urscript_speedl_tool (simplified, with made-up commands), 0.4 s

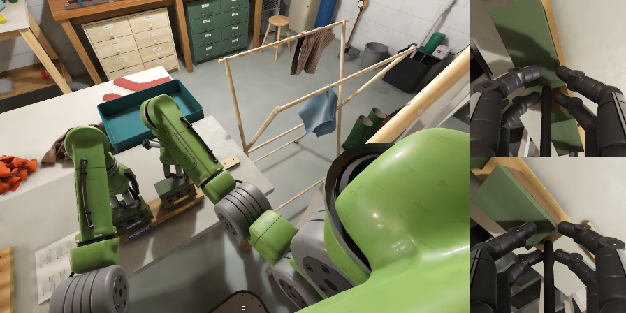R -182 609 418, 0 100 0, 12 0 99, 23, tips 19 -20 146, 18 19 147, -18 14 144, -18 -13 144. L -325 614 319, 0 100 0, -24 0 97, 16, tips 18 16 146, 18 -15 146, -18 -16 146, -18 16 146. Base. Camera 1617, 0 79 62, 100 0 0

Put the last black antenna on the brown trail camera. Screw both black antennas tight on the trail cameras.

right: speedl(in_tool([-0.012, -0.034, -0.001, 0.00, -0.01, -1.93]), a=5)
right: rq_move(207)
right: set_thumb([0.000, 0.000, 0.000])
right: set_index([0.000, 0.000, 0.000])
right: set_middle([0.000, 0.012, 0.005])
right: set_ring([0.000, -0.012, 0.006])
left: speedl(in_tool([-0.004, -0.022, -0.002, -0.01, -0.01, -1.17]), a=5)
left: rq_move(208)
left: set_thumb([0.000, 0.000, 0.000])
left: set_index([0.000, 0.000, 0.000])
left: set_middle([0.000, -0.003, 0.000])
left: set_ring([0.000, 0.000, 0.000])
set_base([0.000, 0.000, 0.000])
